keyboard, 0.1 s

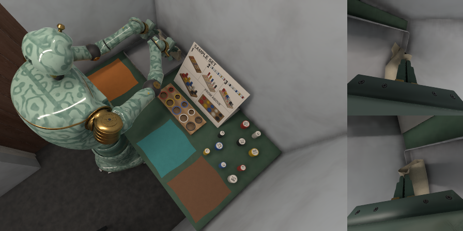R 4 1060 831, 55 73 42, -57 69 -44, 2. L -122 1060 969, 54 73 43, 58 -69 44, 2. Base. Camera 1164, -1 94 34, 100 1 0

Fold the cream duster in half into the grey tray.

R> a3 f3 s1 x2 L> a3 f3 s1 x2
